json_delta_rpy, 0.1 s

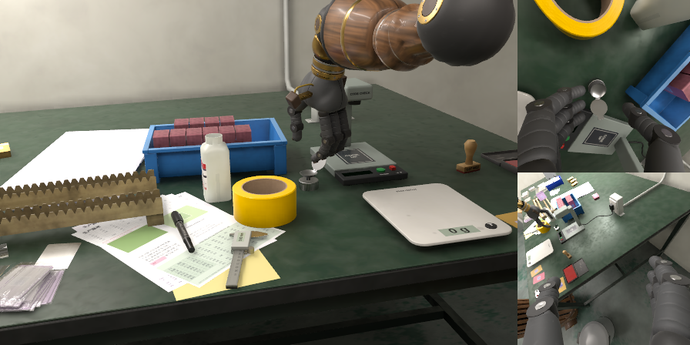R 665 -330 338, 26 71 -65, 86 -47 -17, 126, tips 0 -75 145, 23 74 147, 0 74 147, -23 74 147. L 527 417 97, 29 11 -95, 82 48 31, 55, tips 0 37 145, 23 -35 147, 0 -35 147, -23 -35 147. Camera -424 717 397, 92 -19 -34, -21 -98 -3

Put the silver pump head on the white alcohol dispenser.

{"left": {"position": {"x": 3.1, "y": 1.7, "z": -9.2}, "rotation": {"roll": -1.2, "pitch": 3.3, "yaw": 0.0}}}
